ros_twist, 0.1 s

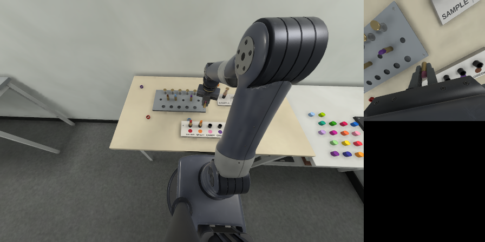R 459 35 96, 0 0 -100, -26 -97 0, 14. Base. Camera 8 156 664, 50 2 -87, 4 -100 0

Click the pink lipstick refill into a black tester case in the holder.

twist: {linear: {x: -0.107, y: -0.029, z: -0.002}, angular: {x: 0.00, y: -0.01, z: -1.41}}
gripper: {position: 0.000}
cmd_vel: {linear: {x: 0.000, y: 0.000}, angular: {z: 0.00}}
